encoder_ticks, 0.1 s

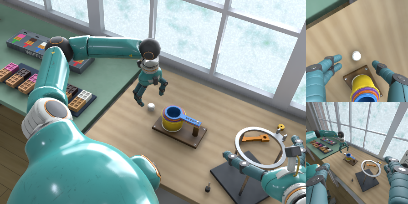R joints 45 69 46 136 -64 89 -75, 293 -226 409, 57 73 -37, 81 -57 11, 126, tips 0 -75 146, 12 74 147, -12 74 147. L joints 71 72 -51 107 -95 91 35, 475 287 69, 9 0 -100, 97 -24 8, 72, tips 0 45 145, 12 -44 147, -12 -44 147. Torso joints 469. Base. Camera -198 -360 988, 51 48 -71, 72 -69 5
2563,2832,2568,3590,1321,3063,1196,126,0,-75,146,12,74,147,-12,74,147,2856,2869,1467,3260,963,3086,2451,72,0,45,145,12,-44,147,-12,-44,147,469,0,0,2048

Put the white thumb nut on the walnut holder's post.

2563,2832,2568,3590,1321,3063,1196,126,0,-75,146,12,74,147,-12,74,147,2851,2840,1451,3212,968,3091,2426,50,0,33,145,12,-32,147,-12,-32,147,469,0,0,2048
